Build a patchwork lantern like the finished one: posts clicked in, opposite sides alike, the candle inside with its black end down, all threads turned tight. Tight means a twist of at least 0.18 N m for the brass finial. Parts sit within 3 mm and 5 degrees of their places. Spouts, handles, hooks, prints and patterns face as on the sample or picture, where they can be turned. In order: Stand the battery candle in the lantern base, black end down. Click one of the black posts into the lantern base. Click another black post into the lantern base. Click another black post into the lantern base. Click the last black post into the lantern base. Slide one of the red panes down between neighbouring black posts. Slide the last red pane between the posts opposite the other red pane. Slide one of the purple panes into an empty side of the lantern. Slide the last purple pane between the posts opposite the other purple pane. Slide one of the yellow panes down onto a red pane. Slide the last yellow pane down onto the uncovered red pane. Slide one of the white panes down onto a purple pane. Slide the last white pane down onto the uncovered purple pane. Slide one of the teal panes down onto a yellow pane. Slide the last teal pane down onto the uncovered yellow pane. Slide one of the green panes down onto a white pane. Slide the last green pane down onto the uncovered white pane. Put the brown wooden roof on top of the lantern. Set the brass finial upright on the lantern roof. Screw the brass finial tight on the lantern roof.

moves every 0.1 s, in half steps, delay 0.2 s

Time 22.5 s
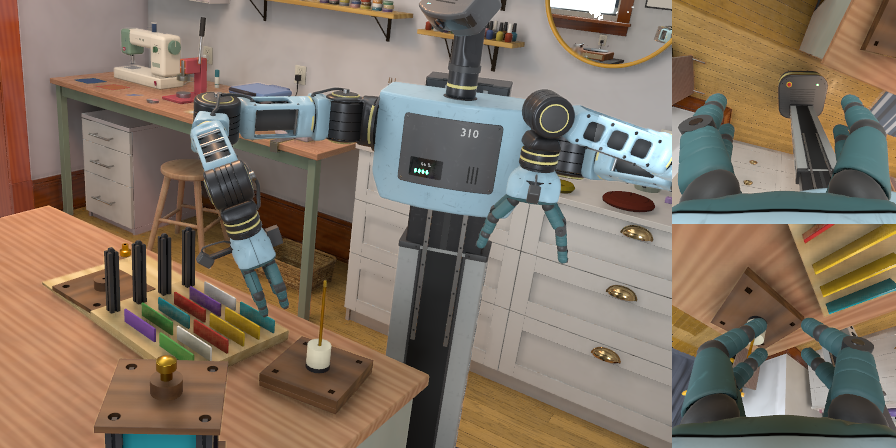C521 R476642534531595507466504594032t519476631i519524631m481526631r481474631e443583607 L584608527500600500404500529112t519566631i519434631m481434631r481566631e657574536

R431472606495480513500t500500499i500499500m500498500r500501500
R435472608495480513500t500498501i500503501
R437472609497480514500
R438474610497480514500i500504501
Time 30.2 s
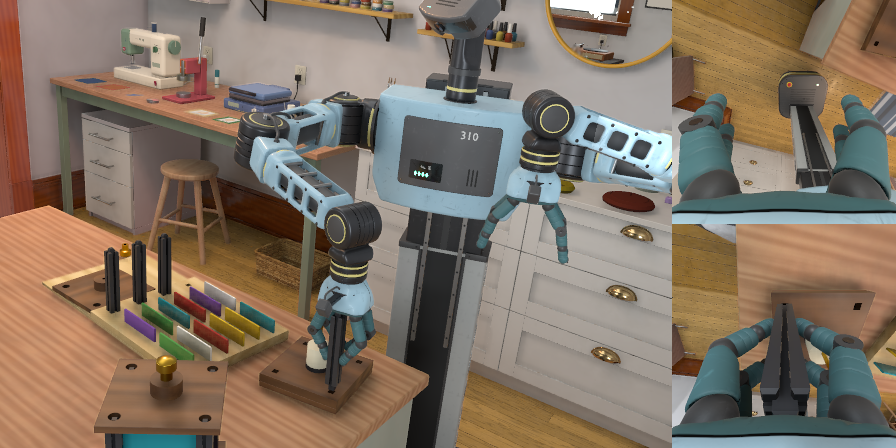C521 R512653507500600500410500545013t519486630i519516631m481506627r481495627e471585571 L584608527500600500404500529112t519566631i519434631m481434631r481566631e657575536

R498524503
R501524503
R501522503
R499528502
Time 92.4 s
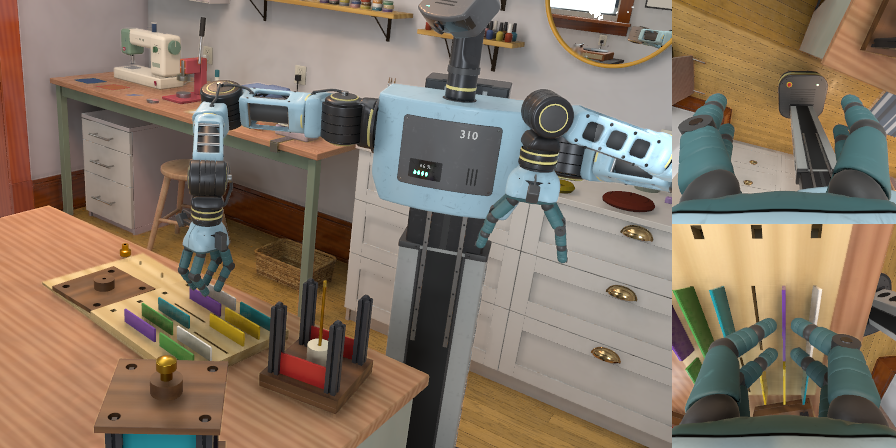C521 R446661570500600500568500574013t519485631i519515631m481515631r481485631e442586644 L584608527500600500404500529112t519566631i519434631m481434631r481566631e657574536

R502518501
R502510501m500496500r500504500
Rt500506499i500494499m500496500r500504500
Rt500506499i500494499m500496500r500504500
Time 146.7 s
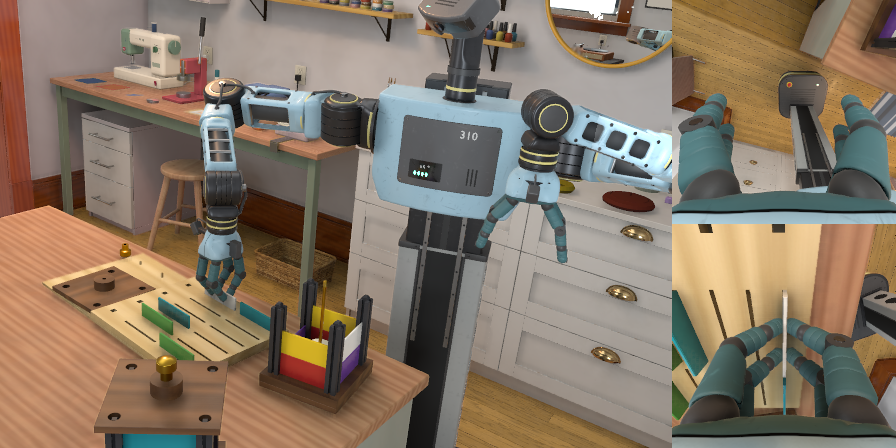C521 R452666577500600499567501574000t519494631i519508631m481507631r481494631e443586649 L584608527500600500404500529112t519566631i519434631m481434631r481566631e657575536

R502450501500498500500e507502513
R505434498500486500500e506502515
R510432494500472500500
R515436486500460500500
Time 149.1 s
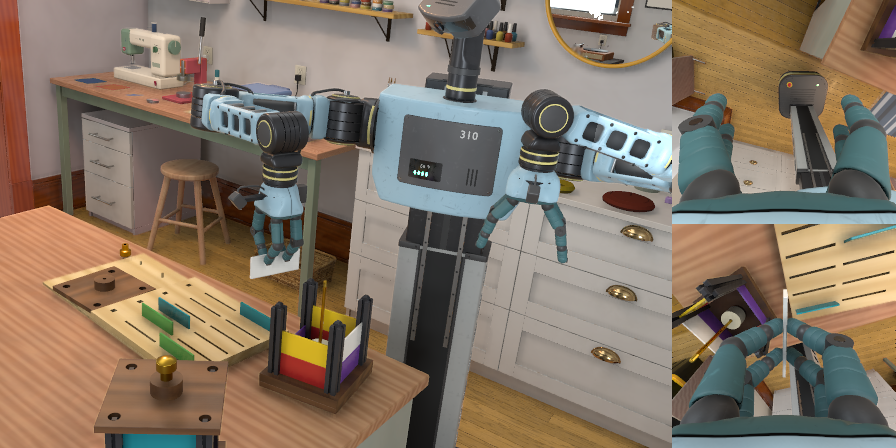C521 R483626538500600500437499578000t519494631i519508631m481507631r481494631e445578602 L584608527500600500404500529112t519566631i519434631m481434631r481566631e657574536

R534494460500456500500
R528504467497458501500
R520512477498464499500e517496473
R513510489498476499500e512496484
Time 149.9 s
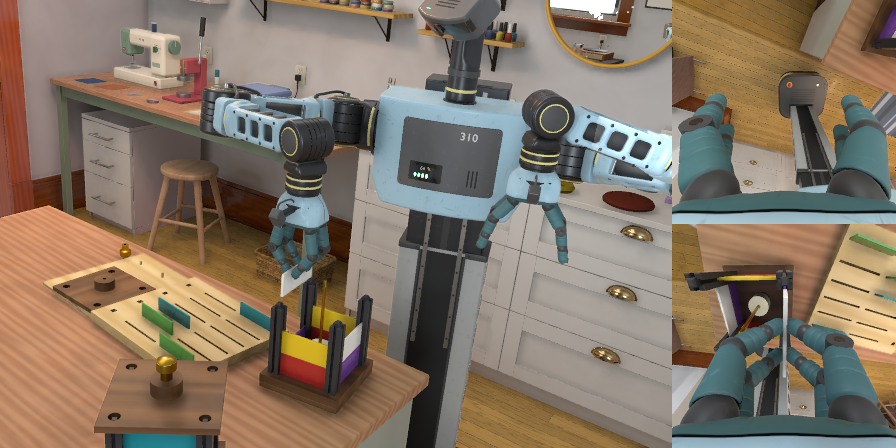C521 R492626527500600500411500545000t519494631i519508631m481507631r481494631e451577592 L584608527500600500404500529112t519566631i519434631m481434631r481566631e657575536

hold
R499502502500498500500
R499506502
R499514502500498500500
R499520502
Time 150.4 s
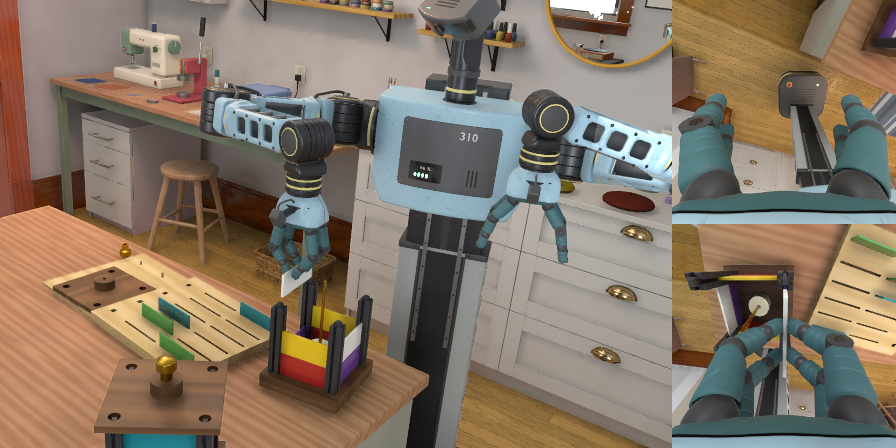C521 R492626527500600500410500544000t519494631i519508631m481507631r481494631e451577592 L584608527500600500404500529112t519566631i519434631m481434631r481566631e657575536

R501526503
R501532503
R501550503
R501570503
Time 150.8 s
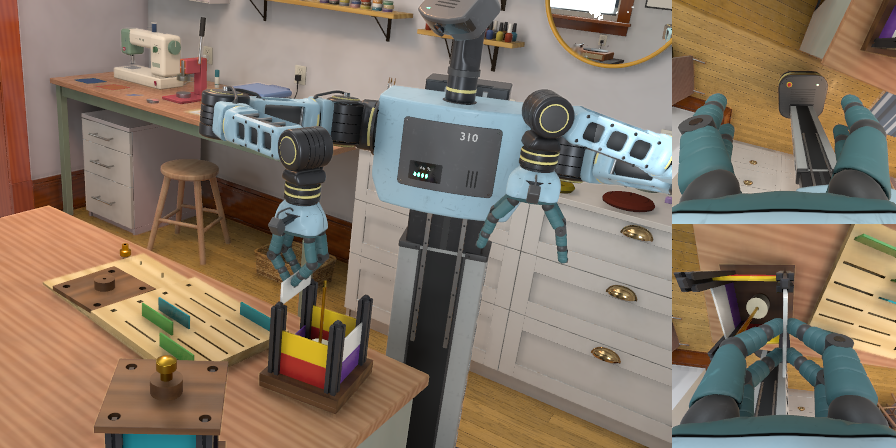C521 R492630527500600500410500544000t519494631i519508631m481507631r481494631e451579592 L584608527500600500404500529112t519566631i519434631m481434631r481566631e657575536

R499582502
R501584503
R501566503
R501542503
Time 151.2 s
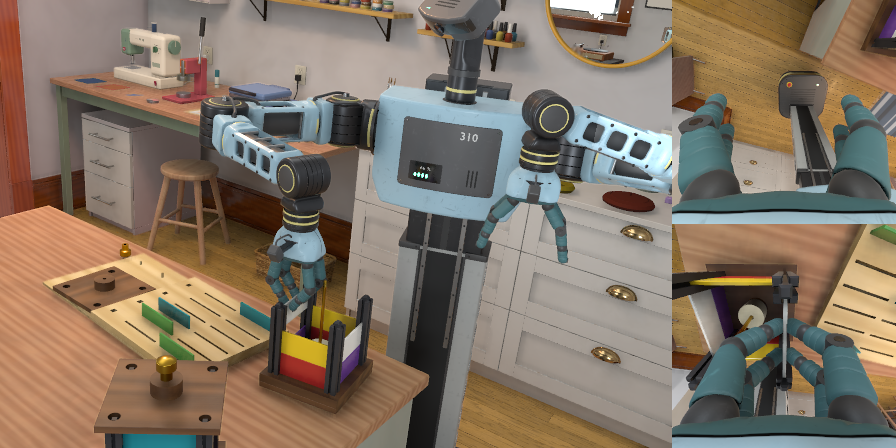C521 R492645527500600500410500544000t519494631i519508631m481507631r481494631e450585592 L584608527500600500404500529112t519566631i519434631m481434631r481566631e657575536

R501518503
R501506503t500515492i500476486m500475486r500522487
Rt500505497i500491496m500491496r500508496
R500502500t500499500i500501500m500501500r500499500
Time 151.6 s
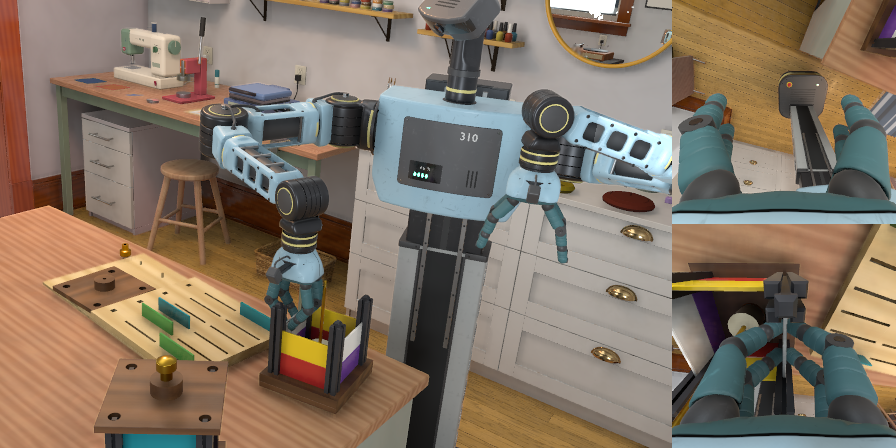C521 R492650527500600500410500544000t519494631i519508631m481507631r481494631e451587591 L584608527500600500404500529112t519566631i519434631m481434631r481566631e657575536

Rt500497500i500503500m500503500r500497500
Rt500495500i500505500m500505500r500495500
Rt500492500i500507500m500507500r500493500
hold
Rt500497500i500502500m500503500r500497500
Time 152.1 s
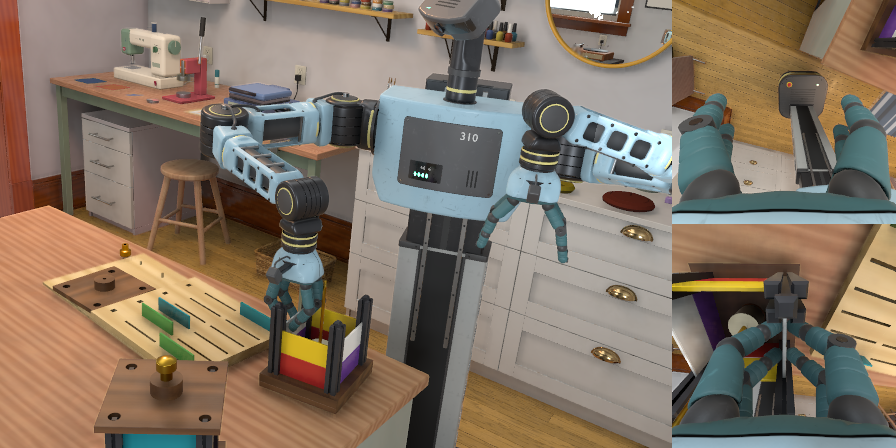C521 R492651527500600500410500544005t519490631i519512631m481511631r481489631e451587591 L584608527500600500404500529112t519566631i519434631m481434631r481566631e657575536

R503494504
R501472503
R501446503
R501420503
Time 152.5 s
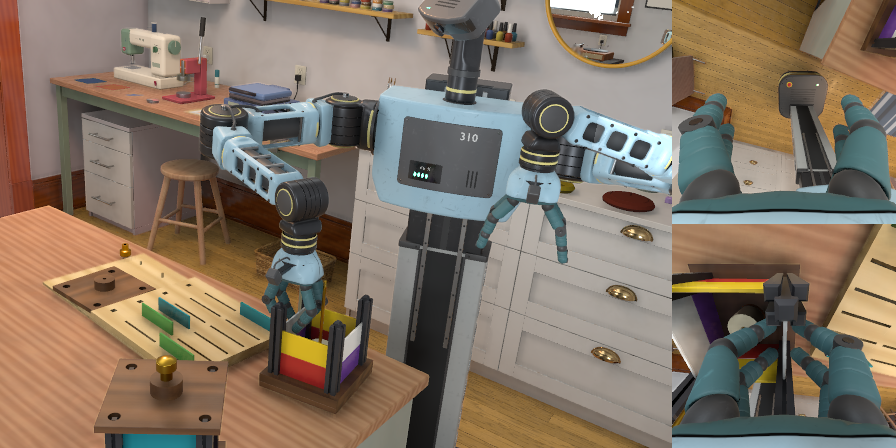C521 R492650527500600500410500544014t519485631i519515631m481515631r481485631e451586591 L584608527500600500404500529112t519566631i519434631m481434631r481566631e657575536

R501408503500502500500
R499420506500514500500
R496442511500528500500
R490466517500540500500e492484514
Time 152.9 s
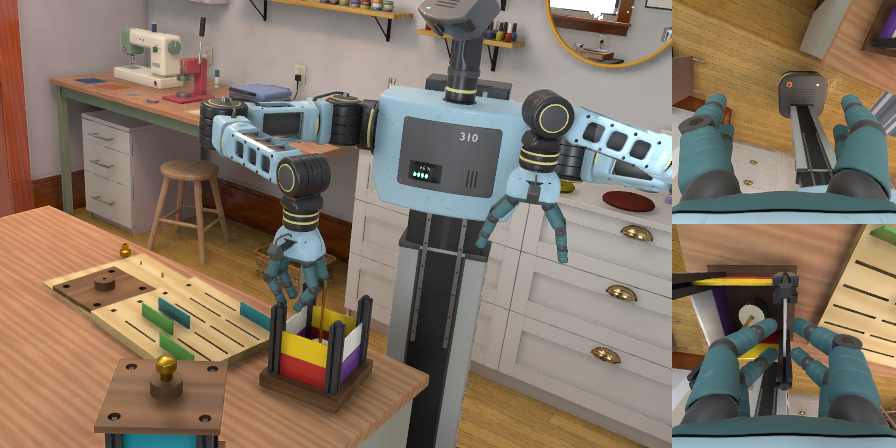C521 R492636527500600499410501544013t519485631i519515631m481515631r481485631e450582592 L584608527500600500404500529112t519566631i519434631m481434631r481566631e657575536

R486480524502544501500t500499500e489488519
R483490530502546501500e485494526
R482498536500546500500e486496529
R478502538500548500500e481504538
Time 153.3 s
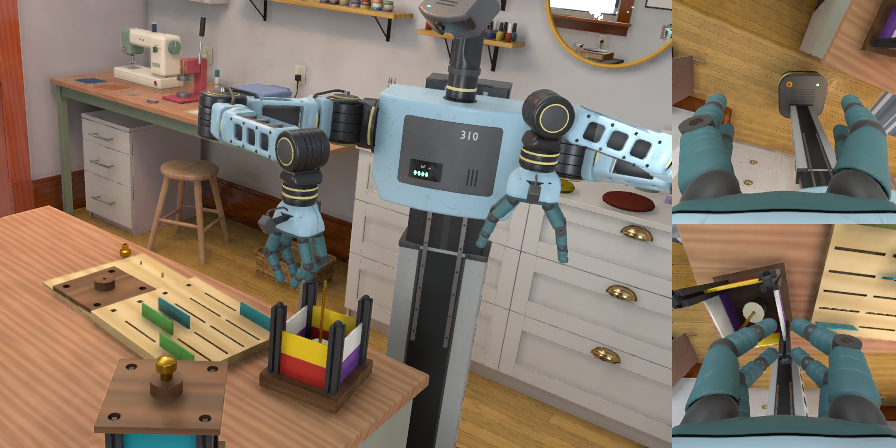C521 R490630530500600499424500565013t519485631i519515631m481515631r481485631e448579596 L584608527500600500404500529112t519566631i519434631m481434631r481566631e657574536

R477508540500546500500e483502539
R476512542502546501500e484508537
R476514544500546500500e483510543
R475516545500546500500e485510542
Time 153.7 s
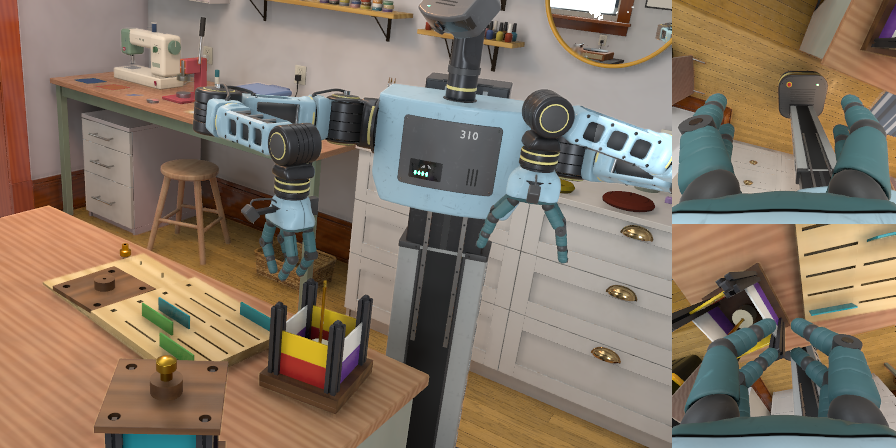C521 R486631537500600499446501584014t519485631i519515631m481515631r481485631e445580603 L584608527500600500404500529112t519566631i519434631m481434631r481566631e657575536

R475518545501546498500e486508545
R477520545503546499500
R477522540502546501500
R479526537500546500500
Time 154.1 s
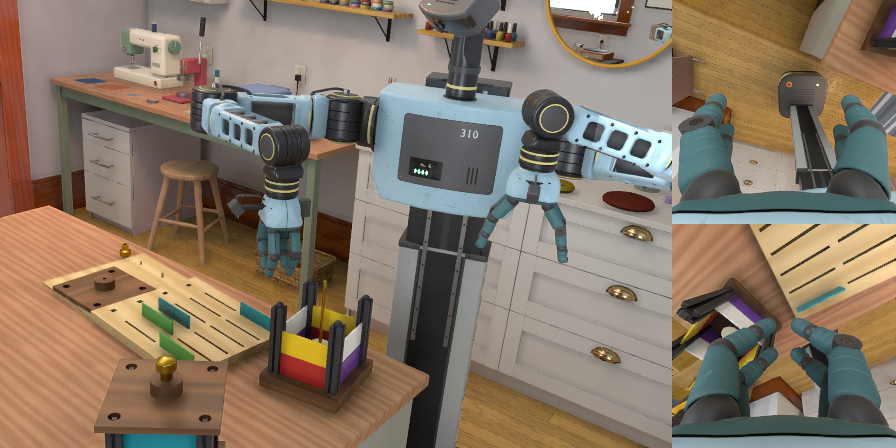C521 R481634545500600499473501596014t519485631i519515631m481515631r481485631e442581612 L584608527500600500404500529112t519566631i519434631m481434631r481566631e657574536

R482528536500546500500
R483530534500546500500
R483532530500546500500
R487534527500546500500
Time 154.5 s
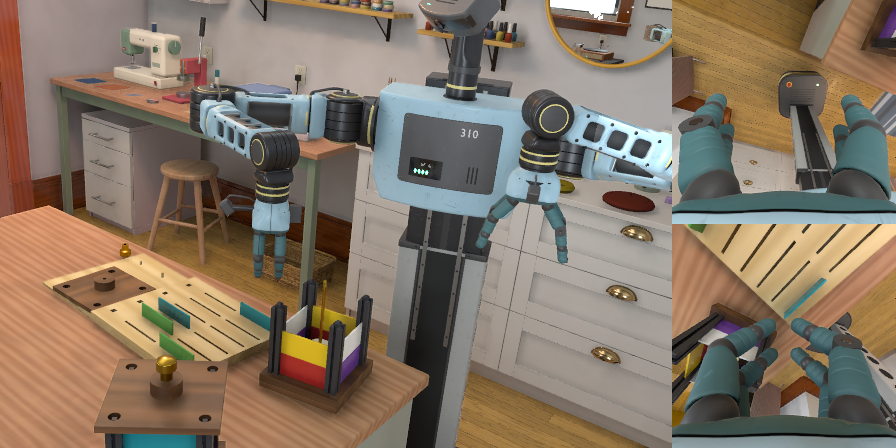C521 R478639550500600499498501600014t519485631i519515631m481515631r481485631e441583618 L584608527500600500404500529112t519566631i519434631m481434631r481566631e657574536

R487536523500546500500
R491540520500546500500
R493542517502546501500
R494544515500546500500
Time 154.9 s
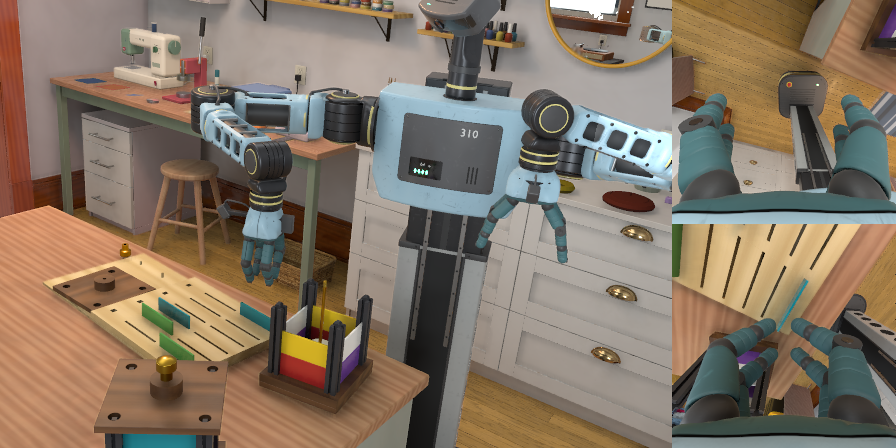C521 R474646556500600499531501595014t519485631i519515631m481515631r481485631e440585625 L584608527500600500404500529112t519566631i519434631m481434631r481566631e657574536

R496544511500546500500
R498544508500542500500
R499540506500538500500
R501526503500524500500
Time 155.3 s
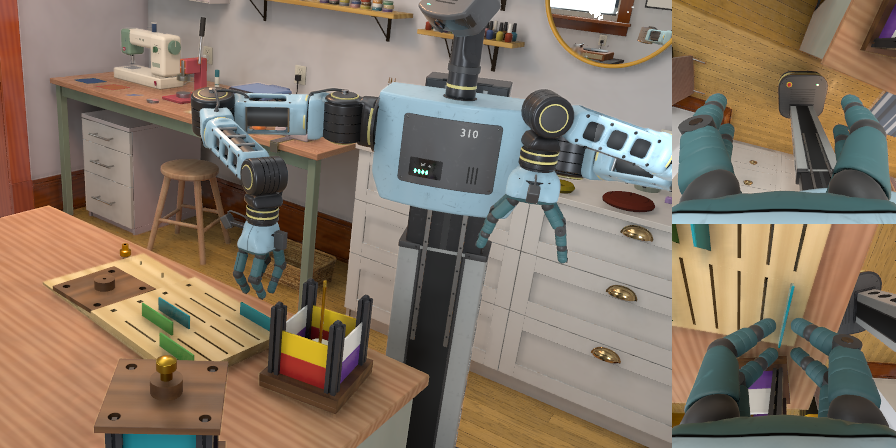C521 R473654558500600500557500582014t519485631i519515631m481515631r481485631e440587626 L584608527500600500404500529112t519566631i519434631m481434631r481566631e657574536

R501512503
hold
hold
R502498501
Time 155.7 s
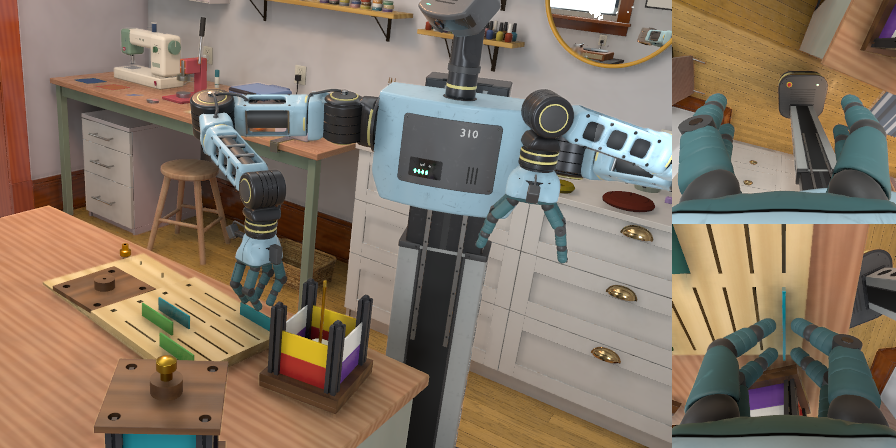C521 R473659558500600500568500573014t519485631i519515631m481515631r481485631e440588626 L584608527500600500404500529112t519566631i519434631m481434631r481566631e657574536

R502502501
R503516499
R503532499
R502536501
R501530503t500505500i500495500m500494500r500505500
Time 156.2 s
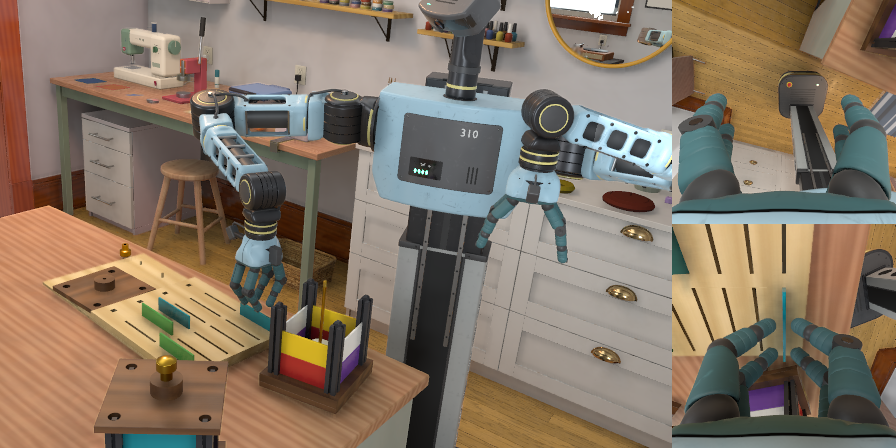C521 R473660558500600500568500574014t519485631i519515631m481515631r481485631e440588625 L584608527500600500404500529112t519566631i519434631m481434631r481566631e657574536

R501518503
R503510502t500505500m500494500r500505500
Rt500505500i500495500m500494500r500505500
R502500501t500505500i500495500m500494500r500505500
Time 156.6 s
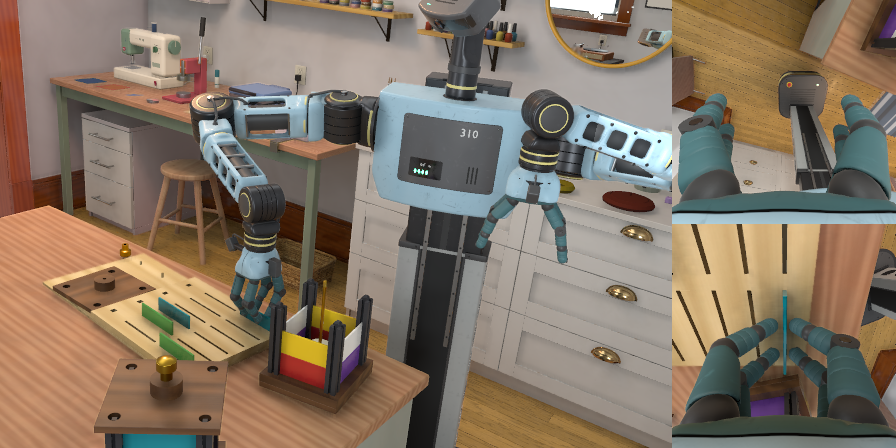C521 R473666558500600500568500574006t519488631i519511631m481511632r481489631e440590624 L584608527500600500404500529112t519566631i519434631m481434631r481566631e657574536

Rt500505500i500495500m500497500r500505500
Rt500503499i500495498m500493497r500506498
Rt500511494i500483491m500481489r500518490
R502496501t500518489i500473482m500471481r500527482
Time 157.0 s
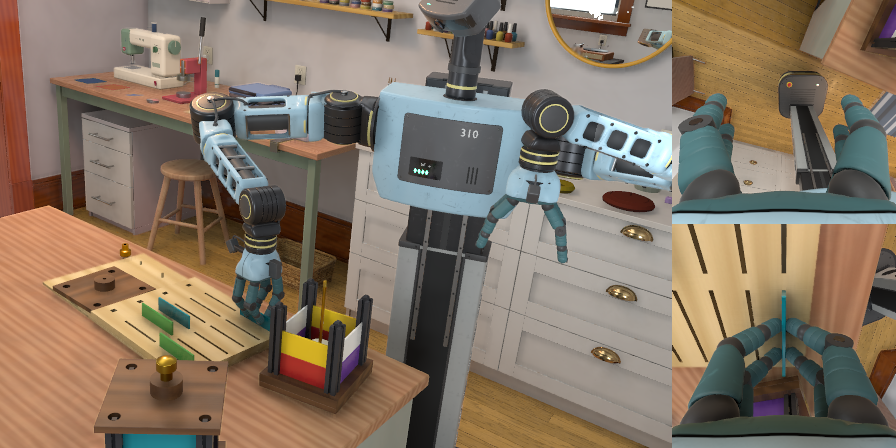C521 R473666558500600500568500574001t519492632i519509632m481508632r481491632e440590624 L584608527500600500404500529112t519566631i519434631m481434631r481566631e657574536

R502474501t500519488i500471480m500469479r500530480
R502448501
R503416499500498500500i500472482
R502394497500494500500t500518490
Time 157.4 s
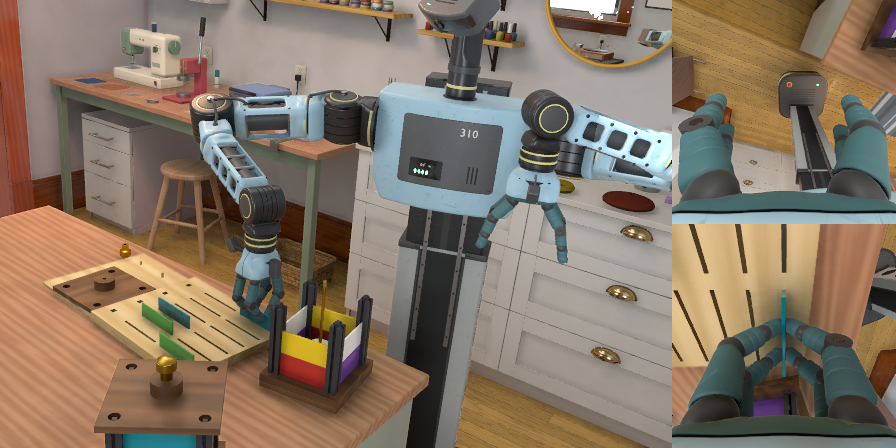C521 R473664558500600500568500574000t519493630i519507630m481507631r481493631e440589625 L584608527500600500404500529112t519566631i519434631m481434631r481566631e657574536

R508378486500490500500
R514374476500488500500
R524378461500488500500
R531386444502486501500e510466425
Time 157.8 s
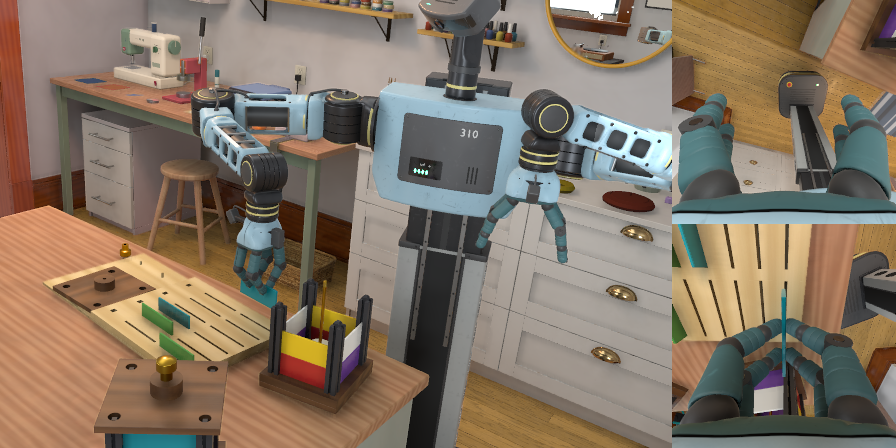C521 R474644556500600499565501576000t519493630i519507630m481507631r481493631e440585625 L584608527500600500404500529112t519566631i519434631m481434631r481566631e657574536

R541402427502486501500
R548418410500486500500
R555440398500488500500
R559456391500488500500
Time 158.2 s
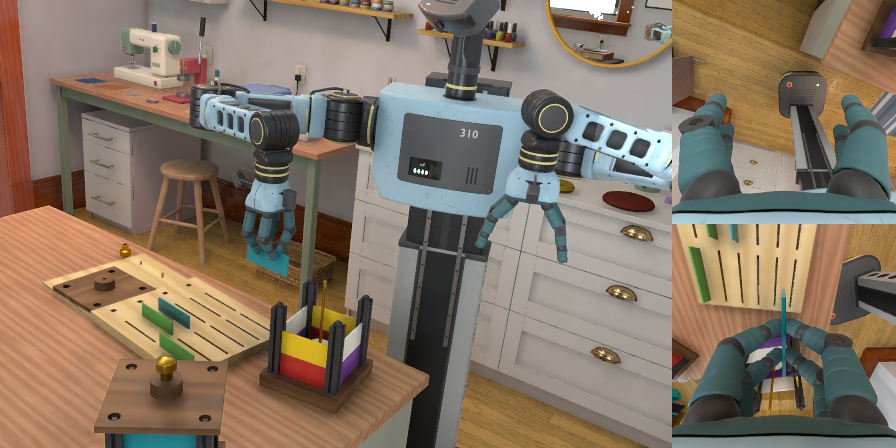C521 R479625545500600500558500581000t519493630i519507630m481507631r481493631e443579609 L584608527500600500404500529112t519566631i519434631m481434631r481566631e657574536

R561474387500490500500
R561488387498488499500
R557510394497488501500
R549530408497488501500
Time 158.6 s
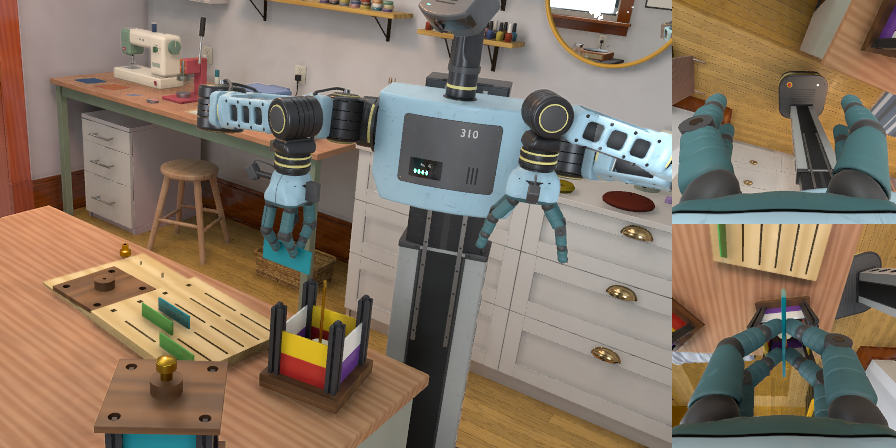C521 R488618528500600501553499585000t519493630i519507630m481507631r481493631e450576593 L584608527500600500404500529112t519566631i519434631m481434631r481566631e657574536

R535544437496490500500
R519546467496492500500
R506532490
hold
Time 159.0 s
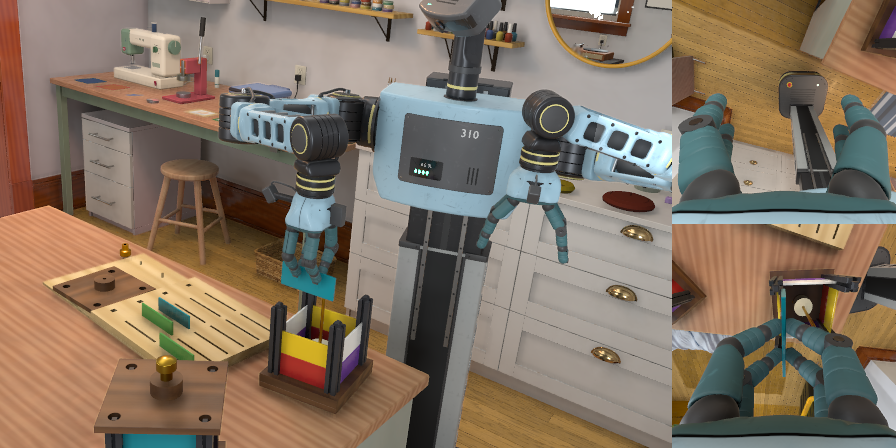C521 R498623510500600501546499589000t519493630i519507630m481507631r481493631e463578577 L585608527500600500404500529112t519566631i519434631m481434631r481566631e657574536

hold
R499500502
hold
hold
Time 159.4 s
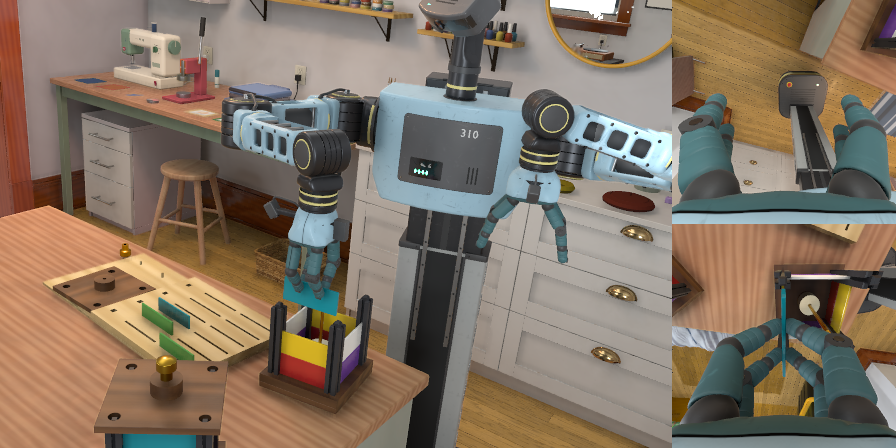C521 R498626509500600500545500590000t519493630i519507630m481507631r481493631e463579577 L584608527500600500404500529112t519566631i519434631m481434631r481566631e657574536

hold
hold
R498498503
hold
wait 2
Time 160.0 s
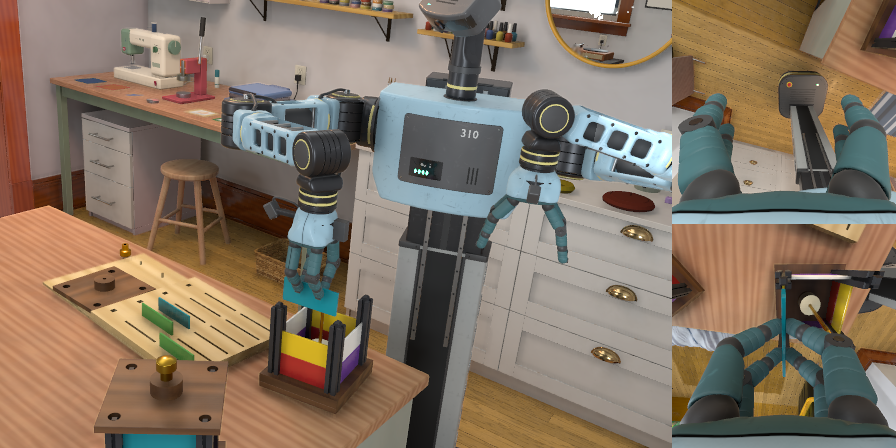C521 R498626509500600500545500589000t519493630i519507630m481507631r481493631e463579577 L584608527500600500404500529112t519566631i519434631m481434631r481566631e657574536

R501502503
R501506503
R501514503
R501520503
R498524503
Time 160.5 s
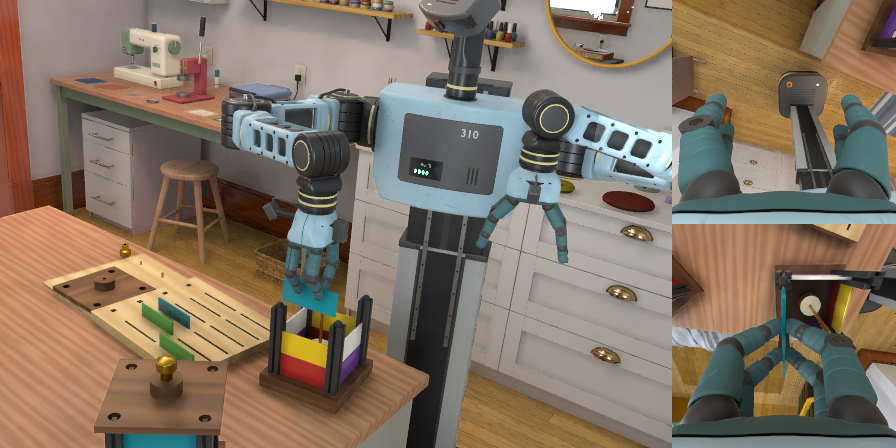C521 R498627509500600500545500589000t519493630i519507630m481507631r481493631e463579577 L584608527500600500404500529112t519566631i519434631m481434631r481566631e657574536

R498530503
R501542503
R501552503t500517491m500469479r500529480
R501548503
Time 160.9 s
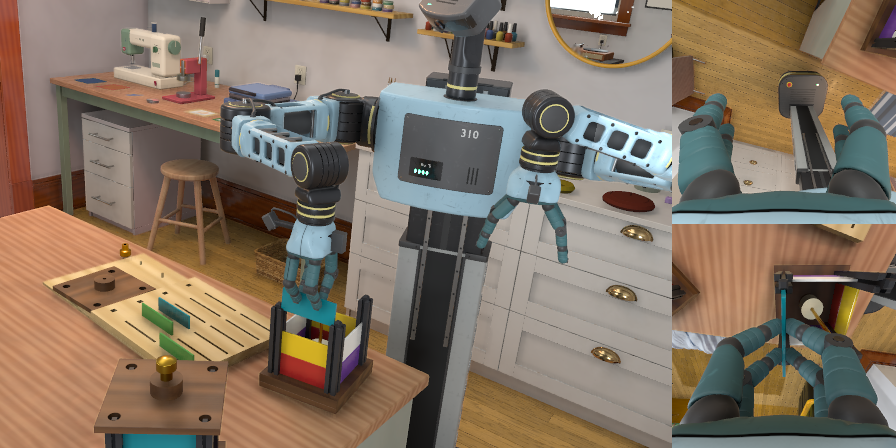C521 R498633509500600500545500589000t519493630i519507630m481507631r481493631e462581577 L584608527500600500404500529112t519566631i519434631m481434631r481566631e657574536

R499534502500500500500
R501518503
Rt500513493i500478487m500476485r500523486
R501502503t500505498i500492496m500491496r500508496
